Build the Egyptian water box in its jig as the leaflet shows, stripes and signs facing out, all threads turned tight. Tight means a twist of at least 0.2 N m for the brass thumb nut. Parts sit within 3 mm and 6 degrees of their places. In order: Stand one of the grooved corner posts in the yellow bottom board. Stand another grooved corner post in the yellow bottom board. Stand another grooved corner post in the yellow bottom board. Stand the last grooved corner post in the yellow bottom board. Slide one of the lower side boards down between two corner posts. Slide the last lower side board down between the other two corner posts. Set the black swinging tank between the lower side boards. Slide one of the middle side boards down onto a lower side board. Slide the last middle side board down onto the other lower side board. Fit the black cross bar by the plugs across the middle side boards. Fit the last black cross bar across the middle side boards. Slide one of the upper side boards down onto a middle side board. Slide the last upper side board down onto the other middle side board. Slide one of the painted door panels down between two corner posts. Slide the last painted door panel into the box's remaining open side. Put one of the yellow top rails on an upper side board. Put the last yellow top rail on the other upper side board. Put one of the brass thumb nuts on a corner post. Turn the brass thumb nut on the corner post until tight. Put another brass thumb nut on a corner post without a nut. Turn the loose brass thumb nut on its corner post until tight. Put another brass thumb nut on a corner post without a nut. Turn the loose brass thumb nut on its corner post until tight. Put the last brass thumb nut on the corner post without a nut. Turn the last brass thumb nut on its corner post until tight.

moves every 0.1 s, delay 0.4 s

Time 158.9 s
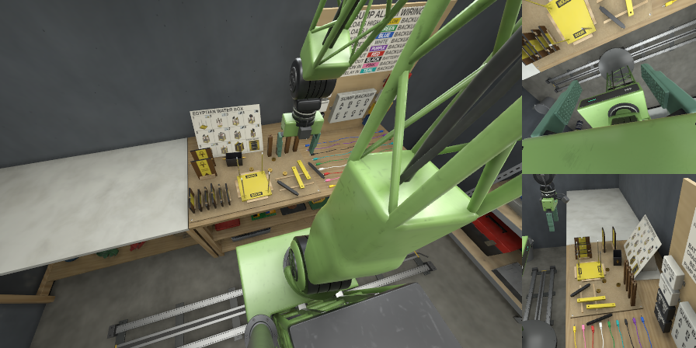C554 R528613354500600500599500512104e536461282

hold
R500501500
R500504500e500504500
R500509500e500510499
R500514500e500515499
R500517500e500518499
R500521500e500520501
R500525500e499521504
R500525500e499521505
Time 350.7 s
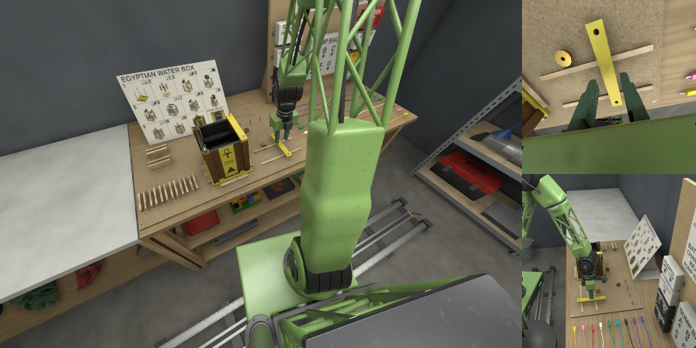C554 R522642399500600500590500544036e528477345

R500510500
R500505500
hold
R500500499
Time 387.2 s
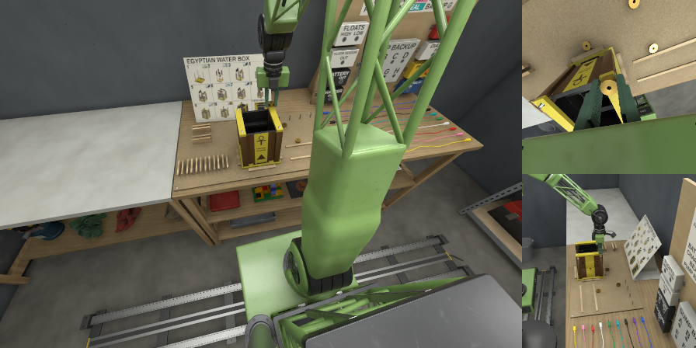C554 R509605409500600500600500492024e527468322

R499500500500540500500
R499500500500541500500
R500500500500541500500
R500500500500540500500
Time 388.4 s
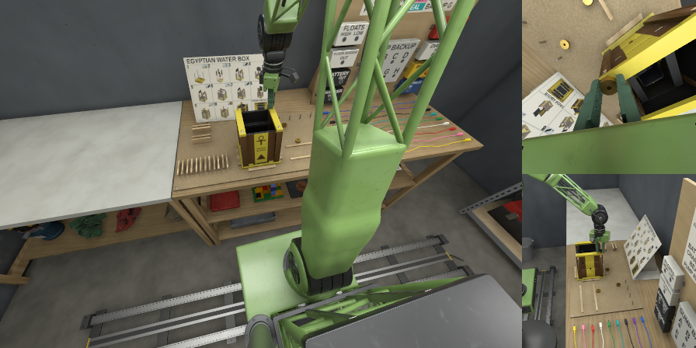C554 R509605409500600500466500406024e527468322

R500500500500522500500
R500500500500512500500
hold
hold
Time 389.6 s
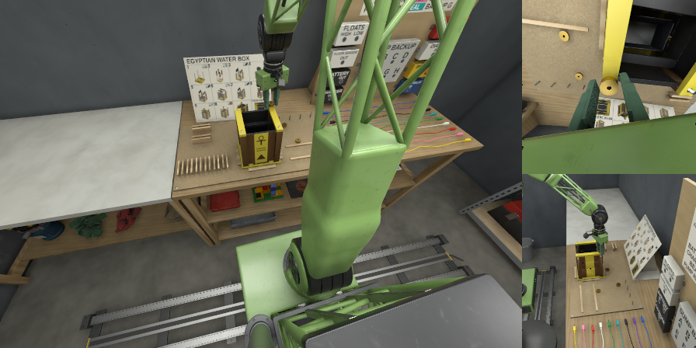C554 R509605409500600500423500436035e527468322

R500500500500460500500
R500500500500460500500
R500500500500460500500
R500500500500460500500
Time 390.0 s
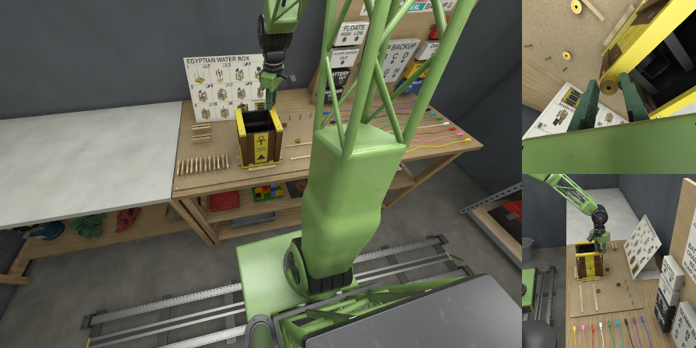C554 R509605409500600500473500404035e527468322

R500500500500459500500
R500500500500459500500
R500500500500460500500
R500500500500460500500
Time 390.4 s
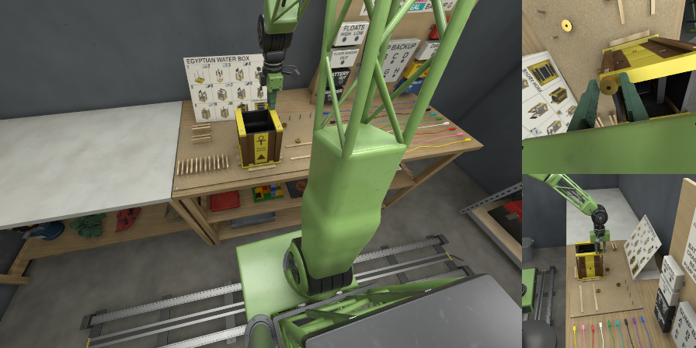C554 R509605409500600500533500405035e527468322

R500500500500460500500
R500500500500460500500
R500500500500459500500
R500500500500459500500
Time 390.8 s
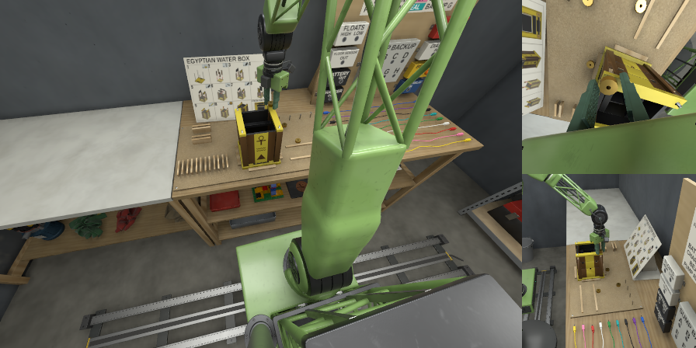C554 R509605409500600500581500441035e527468322

R500500500500460500500
R500500500500460500500
R500500500500460500500
R500500500500460500500
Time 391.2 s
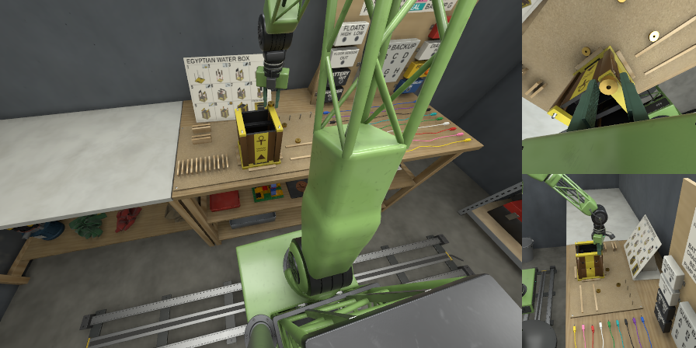C554 R509605409500600500600500499035e527468322

R500500500500459500500
R500500500500459500500
R500500500500460500500
R500500500500460499500
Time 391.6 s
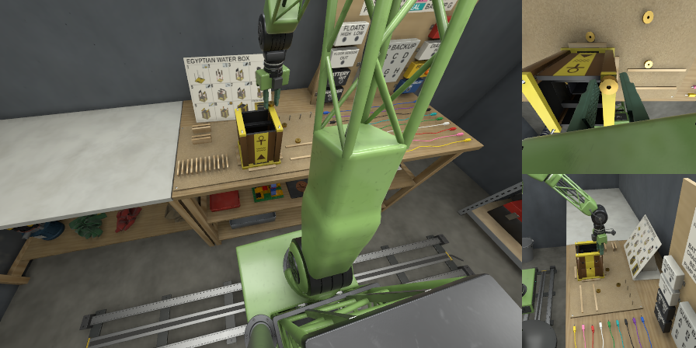C554 R509605409500600500583500556035e527468322

R500500500500460499500
R500500500500460500500
R500500500500459500500
R500500500500459500500
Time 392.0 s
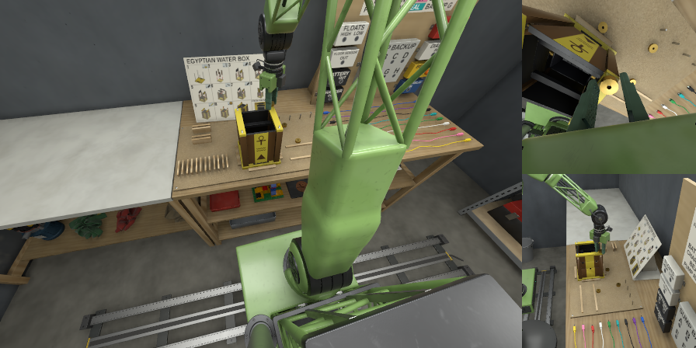C554 R509605409500600500536500593035e527468322

R500500500500460500500
R500500500500460500500
R500500500500460500500
R500500500500460500500
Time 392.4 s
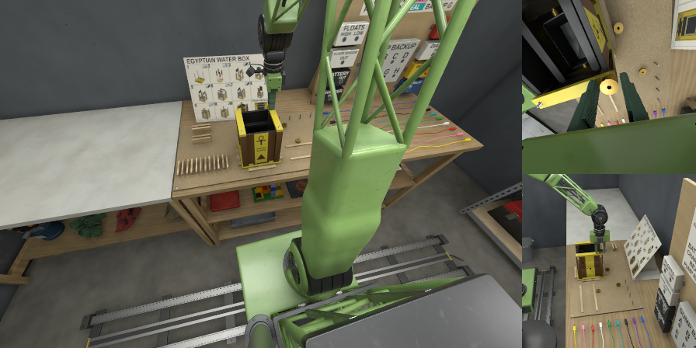C554 R509605409500600500476500597035e527468322

R500500500500461500500
R500500500500469500500
R500500500500479500479
hold
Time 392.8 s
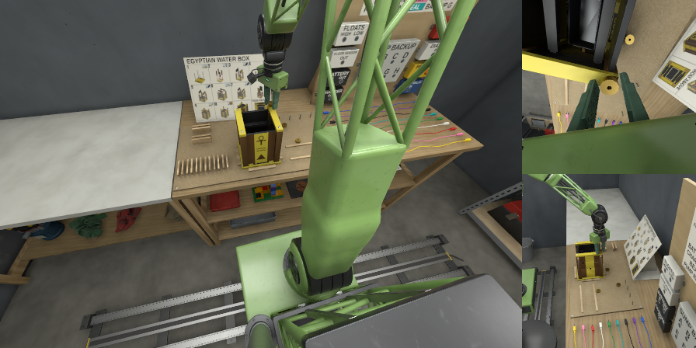C554 R509605409500600500425500566035e527468322

R500500500500501500500
R500500500500517500500
R500500500500532500500
R500500500500539500500
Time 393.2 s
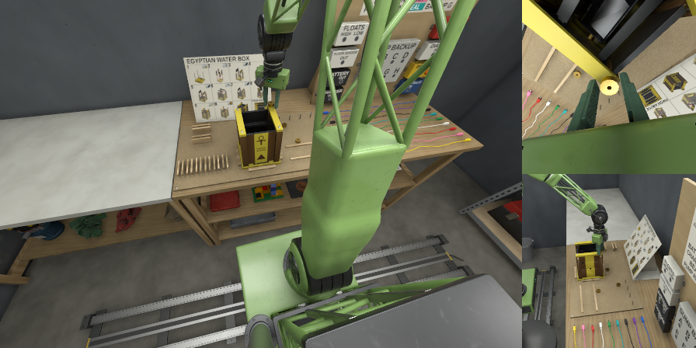C554 R509605409500600500405500531029e527468322

R500500500500541500500
R500500500500541500500
R500500500500540500500
R500500500500540500500
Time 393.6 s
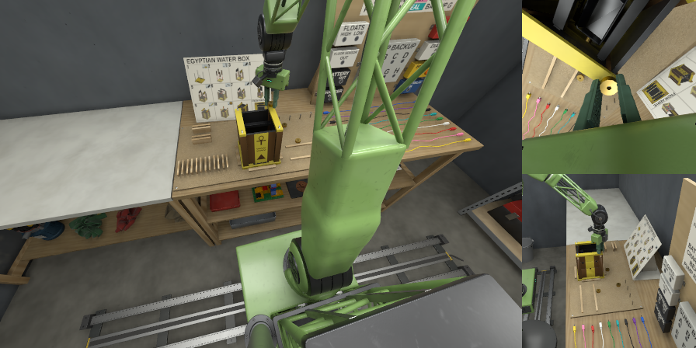C554 R509605409500600500419500559024e527468322

R500500500500541500500
R500500500500541500500
R500500500500540500500
R500500500500540500500
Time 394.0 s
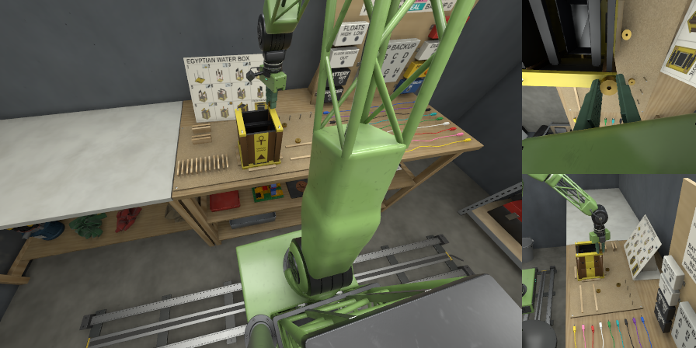C554 R509605409500600500468500595024e527468322

R500500500500541500500
R500500500500541500500
R500500500500540500500
R500500500500540500500
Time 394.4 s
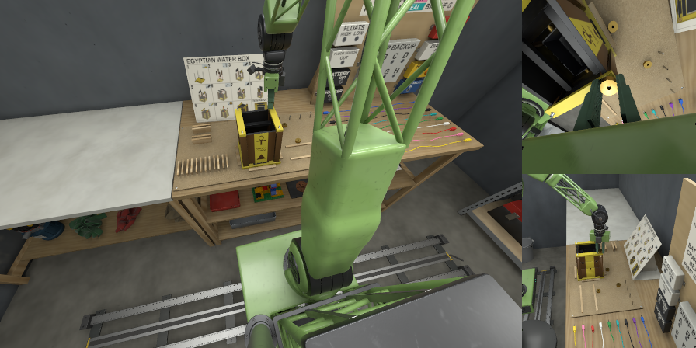C554 R509605409500600500528500596024e527468322

R500500500500540500500
R500500500500540500500
R500500500500541500500
R500500499500541500500
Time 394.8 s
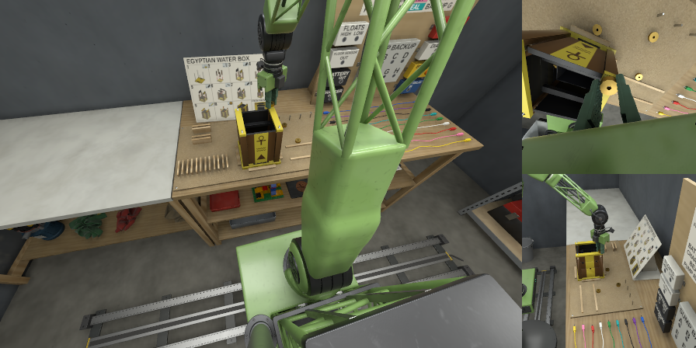C554 R509605409500600500578500563024e527468322

R500500499500540500500
R500500499500540500500
R500500500500541500500
R500500500500541500500
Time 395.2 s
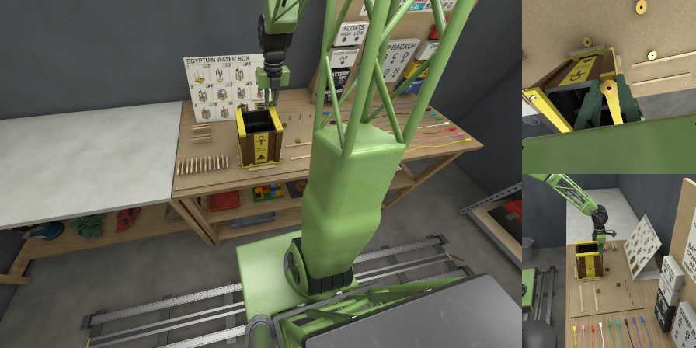C554 R509605409500600500600500507024e527468322

R500500500500540500500
R499500500500540500500
R499500500500540500500
R499500500500541500500
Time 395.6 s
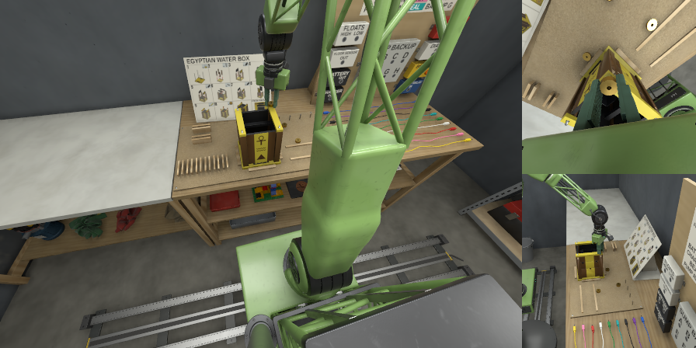C554 R509605409500600500586500448024e527468322

R500500500500541500500
R500500500500540500500
R499500500500540500500
R499500500500541500500
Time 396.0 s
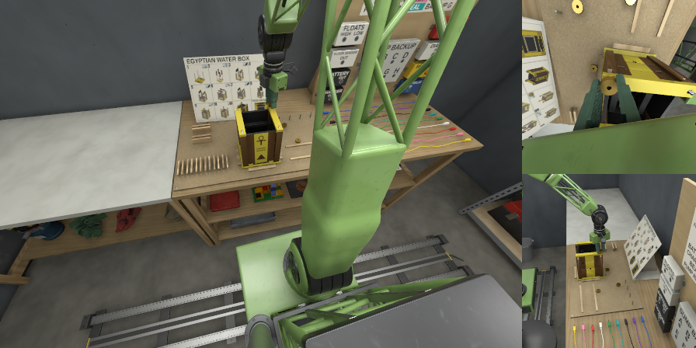C554 R509606409500600500541500409024e527468322

R499500500500541500500
R500500500500540500500
R500500500500540500500
R500500500500540500500
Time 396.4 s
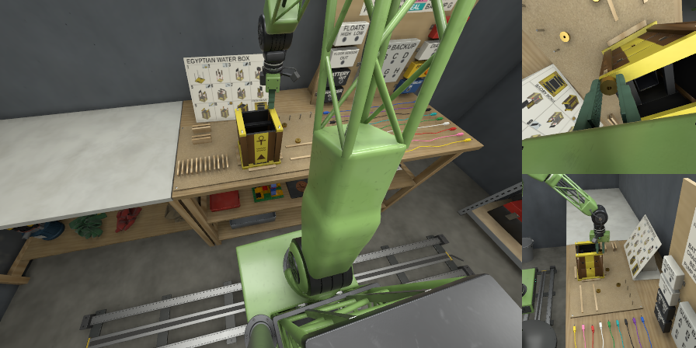C554 R509606409500600500481500402024e527468322

R499500500500532500500
R499499500500522500500
R500499500500512500500
hold
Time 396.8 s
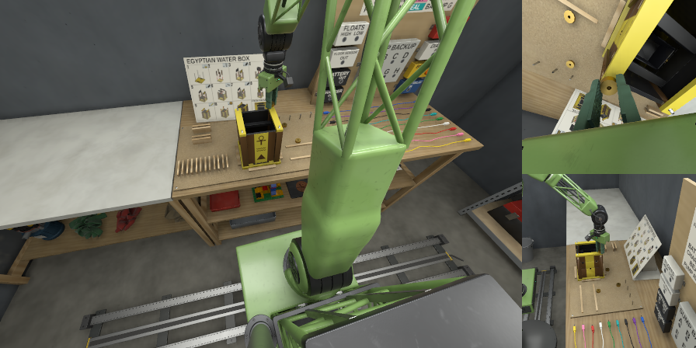C554 R509606409500600500428500430024e527468322

hold
hold
hold
hold
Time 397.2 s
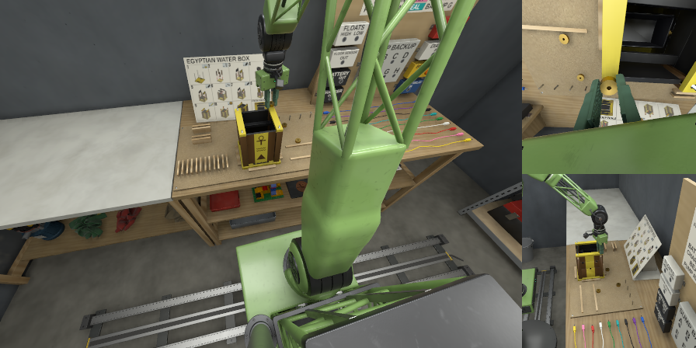C554 R509606409500600500412500453024e527468322

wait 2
R500498500500498500511
R500498500500494500500
R500499500500481500500
R500501500500467500500
R500501500500461500500
R500500500500460500500
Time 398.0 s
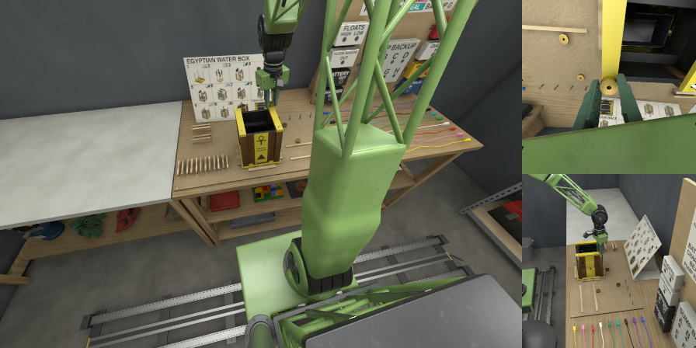C554 R509605409500600500414500450035e527468322

R500500500500460500500
R500500500500459500500
R500500500500459500500
R500500500500460500500
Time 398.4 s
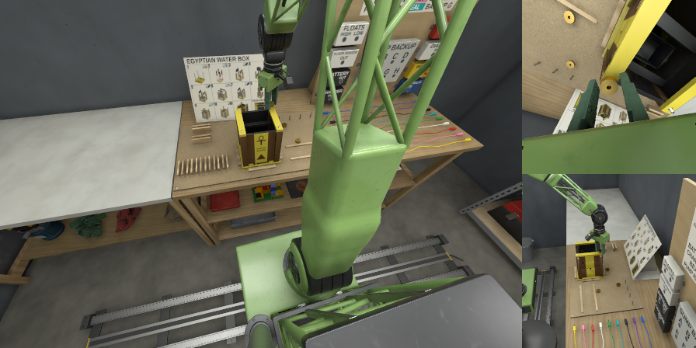C554 R509605409500600500452500412035e527468322

R500500500500460500500
R500500500500460500500
R500500500500460500500
R500500500500459500500
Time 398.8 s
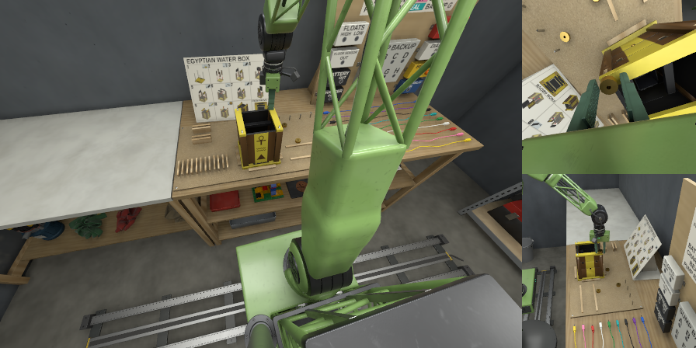C554 R509605409500600500511500401035e527468322

R500500500500459500500
R500500500500460500500
R500500500500460500500
R500500500500460500500
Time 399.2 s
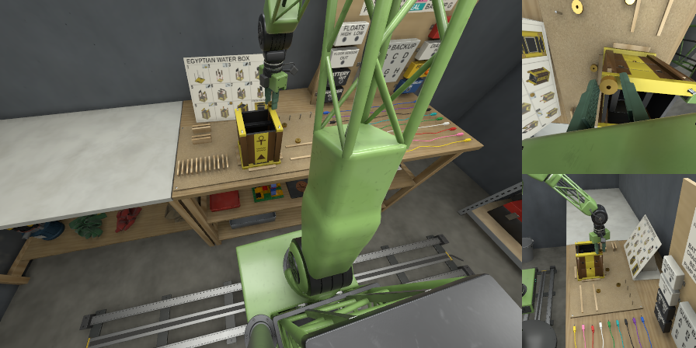C554 R509605409500600500566500425035e527468322

R500500500500460500500
R500500500500459500500
R500500500500459499500
R500500500500460499500
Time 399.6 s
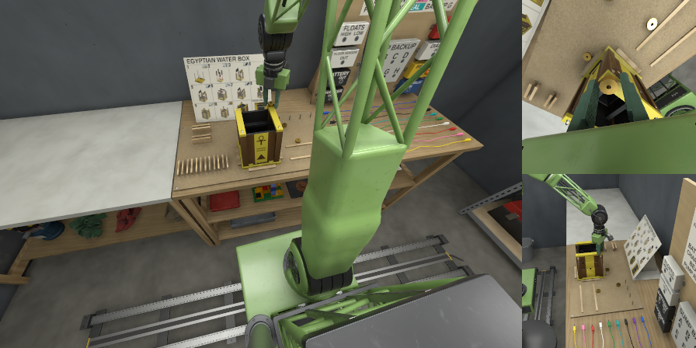C554 R509605409500600500597500476035e527468322

R500500500500460500500
R501500500500460500500
R500500500500460500500
R500500500500459500500
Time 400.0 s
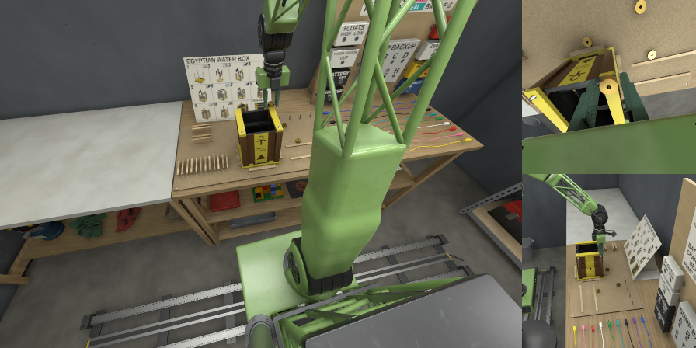C554 R509605409500600500593500536035e527468322

R500500500500459500500
R500500500500460500500
R500500500500460500500
R500500500500460500500
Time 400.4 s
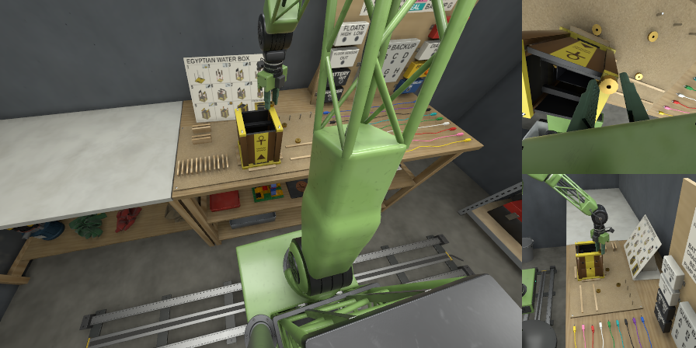C554 R509605409500600500556500583035e527468322

R500500500500460500500
R500500500500460500500
R500500500500459500500
R500500500500459500500
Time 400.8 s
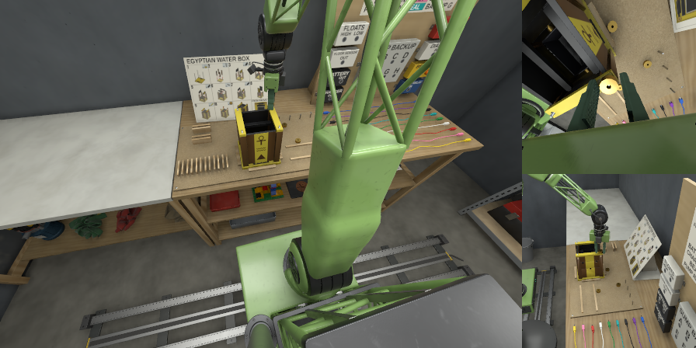C554 R509605409500600500499500600035e527468322

R500500500500460500500
R500500500500460500500
R500500500500461500500
R500500500500469500500
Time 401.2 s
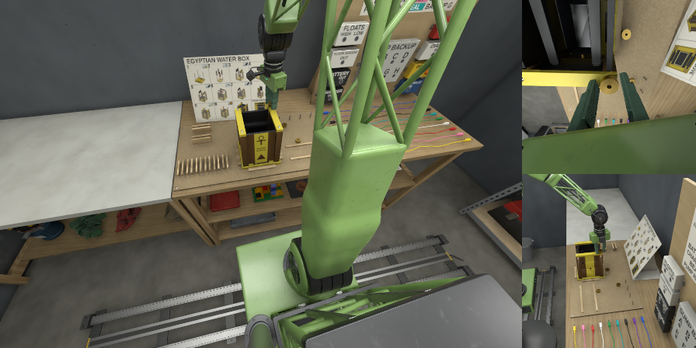C554 R509605409500600500441500581035e527468322

R500500500500479500479
hold
R500500500500501500500
R500500500500517500500
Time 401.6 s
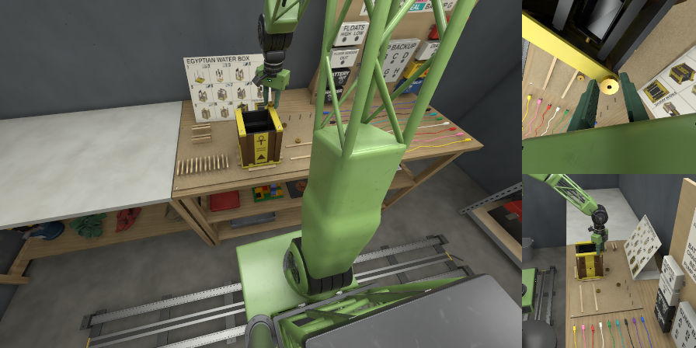C554 R509605409500600500408500539035e527468322

R500500500500532500500
R500500500500539500500
R500500500500541500500
R500500500500541500500
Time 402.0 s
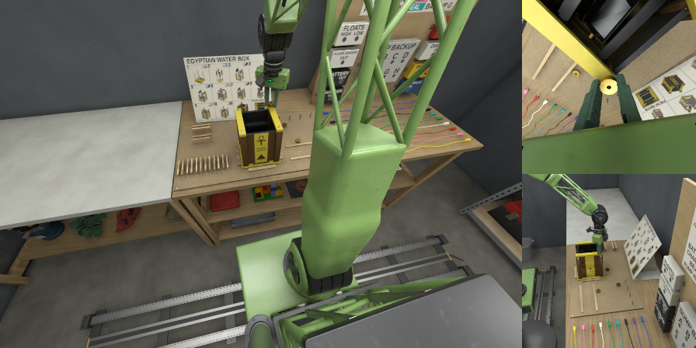C554 R509605409500600500408500540024e527468322

R500500500500540500500
R500500500500540500500
R500500500500540500500
R500499500500540500500
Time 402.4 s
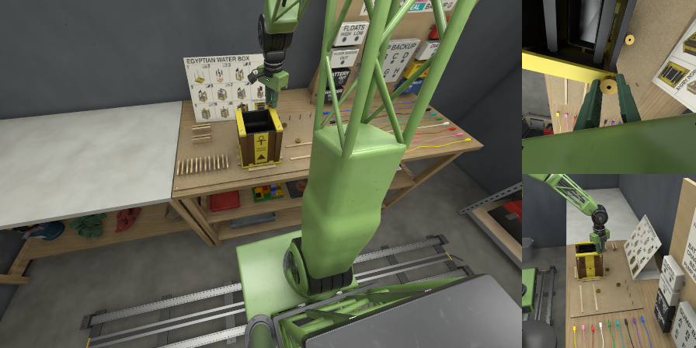C554 R509605409500600500447500585024e527468322

R500499500500540500500
R500499500500540500500
R500499500500540500500
R500499500500541500500
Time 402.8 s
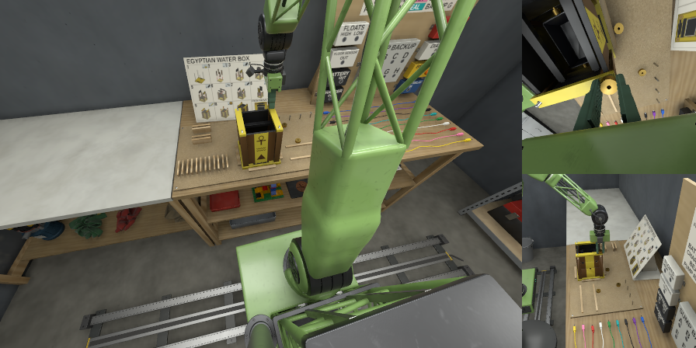C554 R509605409500600500505500600024e527468322

R500499500500541500500
R500499500500540500500
R500499500500540500500
R500499500500540500500
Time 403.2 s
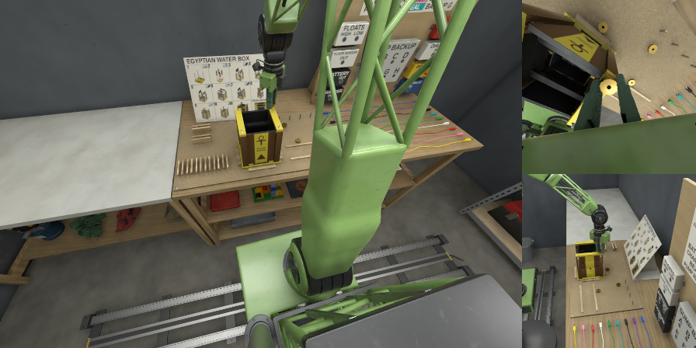C554 R509605409500600500561500579024e527468322

R500499500500540500500
R500499500500540500500
R500499500500540500500
R500499500500538500500
